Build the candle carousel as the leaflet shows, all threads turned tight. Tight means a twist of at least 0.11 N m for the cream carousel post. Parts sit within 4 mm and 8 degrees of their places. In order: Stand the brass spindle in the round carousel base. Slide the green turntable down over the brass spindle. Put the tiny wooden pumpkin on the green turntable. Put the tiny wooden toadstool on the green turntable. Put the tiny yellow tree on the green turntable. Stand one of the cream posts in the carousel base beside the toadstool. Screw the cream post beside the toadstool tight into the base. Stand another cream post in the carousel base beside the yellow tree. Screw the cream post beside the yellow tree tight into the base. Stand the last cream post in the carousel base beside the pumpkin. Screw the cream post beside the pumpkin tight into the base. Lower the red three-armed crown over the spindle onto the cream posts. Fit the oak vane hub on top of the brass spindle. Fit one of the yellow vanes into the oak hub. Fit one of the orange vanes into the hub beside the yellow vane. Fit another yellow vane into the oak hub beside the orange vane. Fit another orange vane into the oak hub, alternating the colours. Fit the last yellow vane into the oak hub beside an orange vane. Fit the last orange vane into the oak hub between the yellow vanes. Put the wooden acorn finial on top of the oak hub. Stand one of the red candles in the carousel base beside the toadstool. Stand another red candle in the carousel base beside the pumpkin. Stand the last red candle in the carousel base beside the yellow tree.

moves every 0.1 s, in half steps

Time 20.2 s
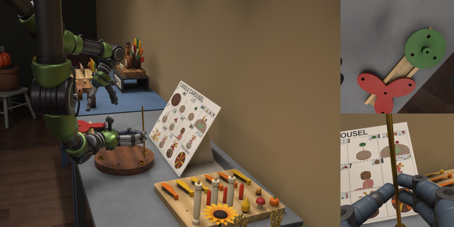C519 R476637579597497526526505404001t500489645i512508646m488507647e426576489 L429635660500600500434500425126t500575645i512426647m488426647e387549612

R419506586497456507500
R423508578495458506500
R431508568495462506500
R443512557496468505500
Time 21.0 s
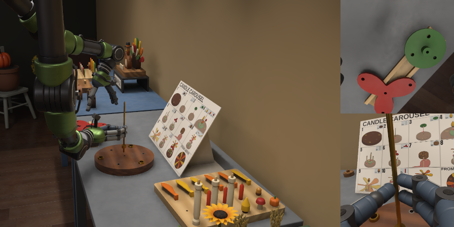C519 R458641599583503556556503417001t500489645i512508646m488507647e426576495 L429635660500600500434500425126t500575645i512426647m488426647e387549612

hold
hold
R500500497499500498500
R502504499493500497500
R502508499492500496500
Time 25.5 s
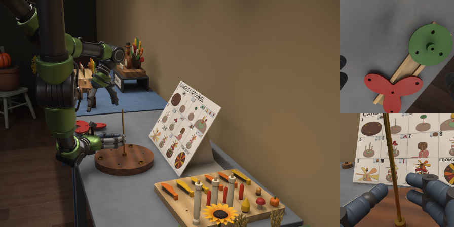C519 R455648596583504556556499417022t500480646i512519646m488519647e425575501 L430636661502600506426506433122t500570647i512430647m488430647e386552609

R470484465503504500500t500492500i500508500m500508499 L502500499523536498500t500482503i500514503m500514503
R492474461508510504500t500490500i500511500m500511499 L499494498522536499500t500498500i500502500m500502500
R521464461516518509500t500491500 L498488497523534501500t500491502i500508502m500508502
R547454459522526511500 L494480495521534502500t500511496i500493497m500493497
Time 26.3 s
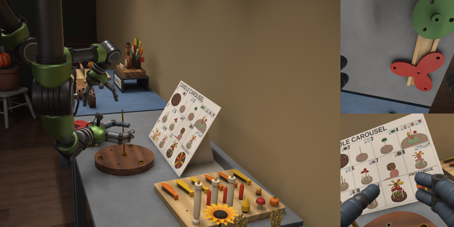C519 R467634583594503533532525408043t500470646i512529646m488530646e427576488 L428630659507595531404515475121t500570646i512432647m488432647e376566591

R570446478528532512500 L488480489520534508500
R569446481528532512500 L493488493521534505500
R571446482530532511500 L493488493522536504500
R571446482529532509500 L487480492523534506500
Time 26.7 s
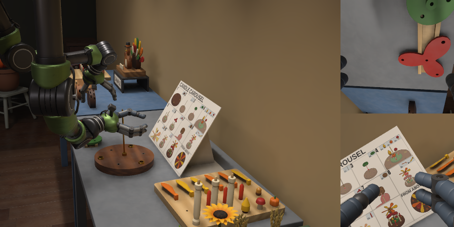C519 R480625580599507515511543410043t500470646i512529646m488530646e426576486 L426627658512591541401513498121t500570646i512431647m488431647e370570584

R572446484529532509500 L486476490519526506500
R570446485529532509500 L490482492512514504500
R573446486529532509500 L495492496506506501500
R575446484530532508500
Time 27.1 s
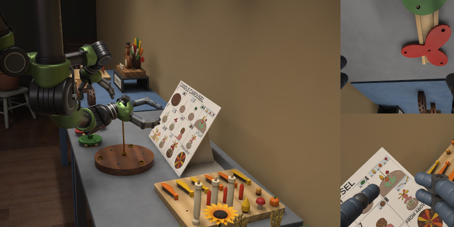C519 R493615577599512497491558419043t500470646i512529646m488530646e426576489 L425624657514588546401511508121t500570646i512431647m488431647e365572579

R576446486530532508500
R576444483530532508500
R576444483530532508500
R577444480530532508500
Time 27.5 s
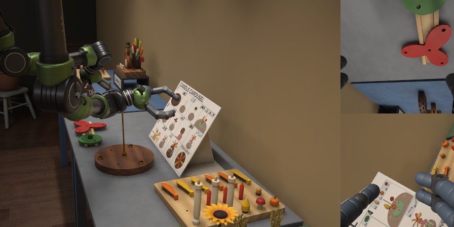C519 R508606573596520480472571435043t500470646i512529646m488530646e428576494 L425624658514588546401511508121t500570646i512431647m488431647e365572579

R577444480530530508500
R578444479530530508500
R578444479531530510500
R577444478531530510500
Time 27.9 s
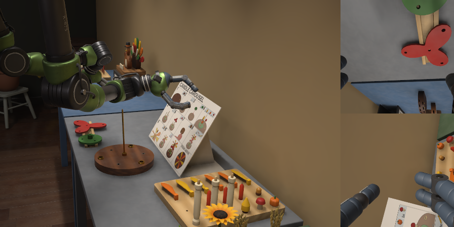C519 R522596570590530467457579457043t500470646i512529646m488530646e431575501 L425624658514588546401511508121t500570646i512431647m488431647e365572579

R576444476531528510500
R573444476531528510500
R569446473531528510500
R564450470532528511500
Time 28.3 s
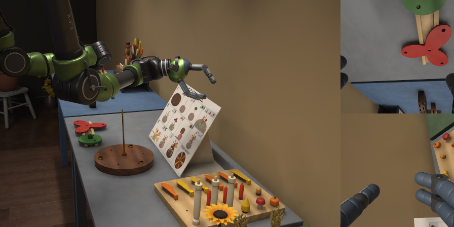C519 R535587565581543459446582481043t500470646i512529646m488530646e437574509 L425624658514588546401511508121t500570646i512431647m488431647e365572579

R549460473529522509500
R527476483
hold
hold
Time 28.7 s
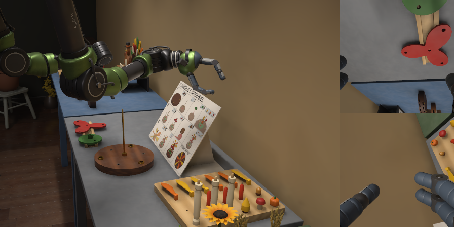C519 R540583563576550458443582494043t500470646i512529646m488530646e441572512 L425624658514588546401511508121t500570646i512431647m488431647e365572578

hold
hold
hold
R499506498e502508503 L499506498e504506502
R499520498e502520503 L499520498e504520502
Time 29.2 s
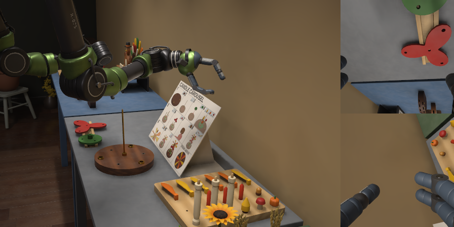C519 R540584563576550458443582493043t500470646i512529646m488530646e441573512 L425625658514588546401511508121t500570646i512431647m488431647e365572579

R499538498e502536503 L499538498e502536503
R499552498e501546502 L499552498e502546503
R499558498e501550502 L499558498e502550503
R499556498e501550502 L499556498e502550503
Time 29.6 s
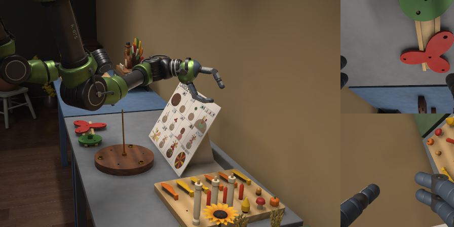C519 R540592563576550458443582493043t500470646i512529646m488530646e441580512 L425633657514588546401511508121t500570646i512431647m488431647e365580579

R496550498e501550502 L499550498e502550503
R496548498e501550502 L499550498e502550503
R496548498e502550503 L499548498e502550503
R499550498e502550503 L499550498e502550503
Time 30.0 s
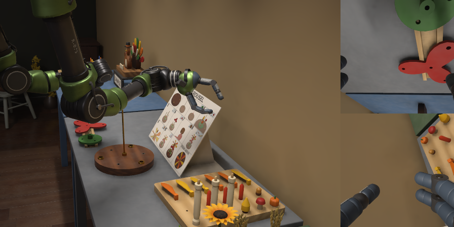C519 R540602563576550458443582493043t500470646i512529646m488530646e441589512 L425643657514588546401511508121t500570646i512431647m488431647e365589579

R499548498e502550503 L499548498e501550502
R499544498e502550503 L499544498e501550502
R499532498e502546503 L499532498e501546502
Re502528503 Le501530502
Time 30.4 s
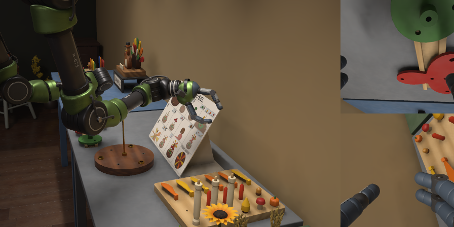C519 R540610563576550458443582493043t500470646i512529646m488530646e441598512 L425651657514588546401511508121t500570646i512431647m488431647e365598579

hold
L497500500
hold
hold
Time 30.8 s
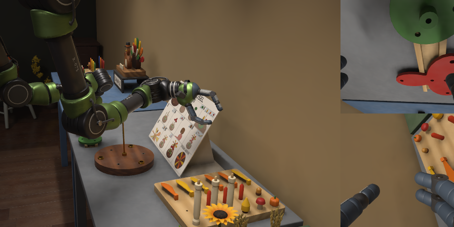C519 R540611563576550458443582493043t500470646i512529646m488530646e441600512 L425652657514588546401511508121t500570646i512431647m488431647e365600579

hold
L489512481501508504500
L478524464501516509500
L468534451500520514500
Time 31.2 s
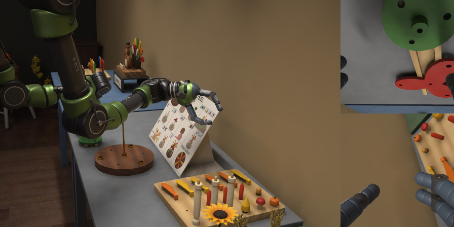C519 R540611563576550458443582493043t500470646i512529646m488530646e441600512 L423655654513588545401508514121t500570646i512431647m488431647e363601576

L467534450500520514500
L469534453498516511500
L474534460497512510500
L483524475
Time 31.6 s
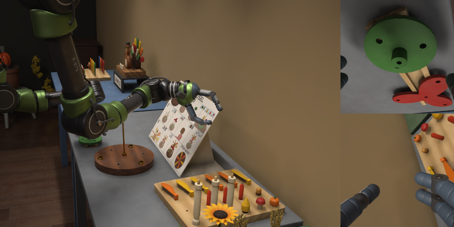C519 R540611563576550458443582493043t500470646i512529646m488530646e441600512 L417661646511590543403501524121t500570646i512431647m488431647e357602571

hold
hold
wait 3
L498498497
hold
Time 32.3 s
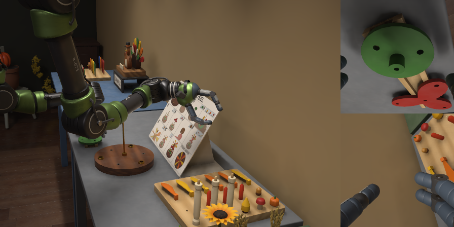C519 R540611563576550458443582493043t500470646i512529646m488530646e441600512 L417662645511590543403500524121t500570646i512431647m488431647e356602570

hold
hold
L497514500
L497528500498502501500
L499536498
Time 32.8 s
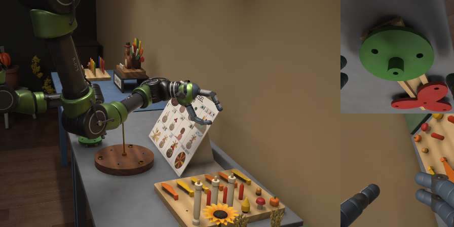C519 R540611563576550458443582493043t500470646i512529646m488530646e441600512 L417664645510590542403500524121t500570646i512431647m488431647e356602570

L499534498
L499528498
L499522498
hold
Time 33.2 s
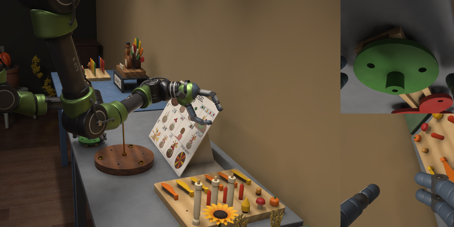C519 R540611563576550458443582493043t500470646i512529646m488530646e441600512 L417670645510590542403500525121t500570646i512431647m488431647e357602571

L499506498
hold
L499500498t500496500i500504500m500504500
Lt500495500i500505500m500505500
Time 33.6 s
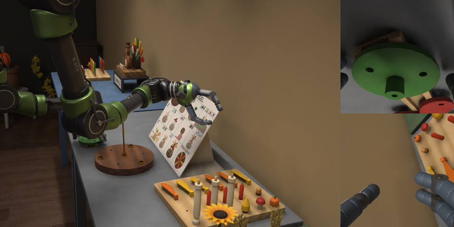C519 R540611563576550458443582493043t500470646i512529646m488530646e441600512 L417670645510590542403500525120t500569646i512432647m488432647e357602571

Li500505500m500505500
Lt500496500i500505500m500505500
Lt500495500i500505500m500505500
Li500505500m500505500
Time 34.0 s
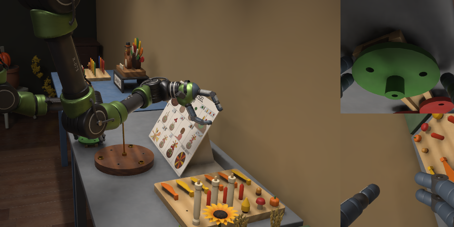C519 R540611563576550458443582493043t500470646i512529646m488530646e441600512 L417670645510590542403500525105t500562646i512440647m488440647e357602571

Lt500496500i500505500m500505500
Lt500496500i500505500m500505500
Lt500496500i500505500m500501500
Lt500501500i500505500
Lt500496501i500503501m500504501
Lt500489501i500508501m500510501
Lt500480501i500512501m500514501
Li500513501m500514501
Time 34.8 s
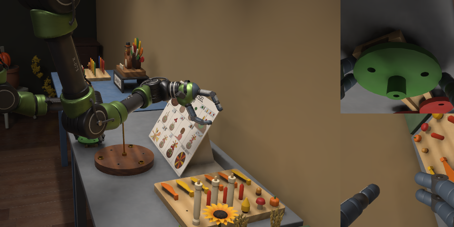C519 R540611563576550458443582493043t500470646i512529646m488530646e441600512 L417670645510590542403500525097t500558646i512445647m488443647e357602571

Lt500481501i500515501m500516501
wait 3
R524504478511510505500 L499488498
R549508458523518508500 L499478498502498499500
R566508441531526510500 L503470498502496496500
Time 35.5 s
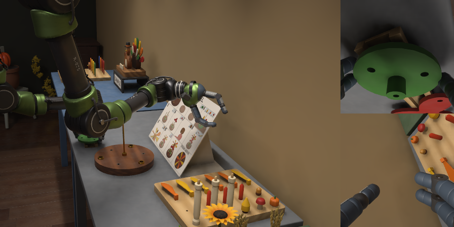C519 R545612558571556457440580504043t500470646i512529646m488530646e443599513 L417668645511590542403500524097t500558646i512445647m488443647e357602571

R570506436533526509500 L509468496503492493500
R571504431533526509500 L523472494505484487500
R573502427533526509500 L535476490507474483500
R574504424533528509500 L544480489508468477500
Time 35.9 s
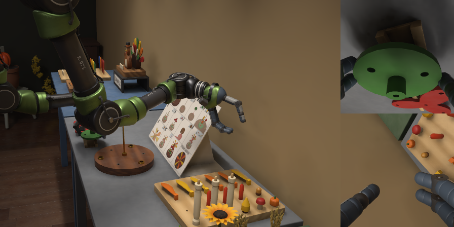C519 R558613546561568459439573530043t500470646i512529646m488530646e450597514 L421664644513587547401508513097t500558646i512445647m488443647e357602571

R577504422535526508500 L546484489507464475500
R581506417535526508500 L548486491507464475500
R581508414536524509500 L545488491506462477500
R584508414536524509500 L545488491504462475500
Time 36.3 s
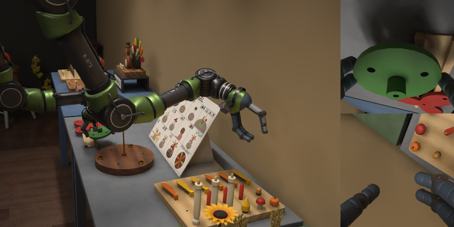C519 R573616531551579466442560555043t500470646i512529646m488530646e461594513 L430661643514583554403522491097t500558646i512445647m488443647e363601573

R581510417536522509500 L542490490503462476500
R572510428536522509500 L543488492501462477500
R560510439534522510500 L540488491499460481500
R541504454533526509500 L540486491499460481500
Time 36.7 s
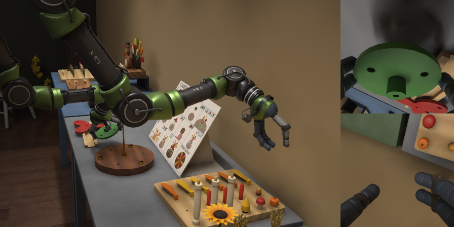C519 R586618519541588478448542574043t500470646i512529646m488530646e473588511 L438659641511581558412535468097t500558646i512445647m488443647e369599575

R526496467530526508500 L538486491496460481500
R509494481521520505500 L538484491496460481500
L536482492495460482500
L536480492494458485500
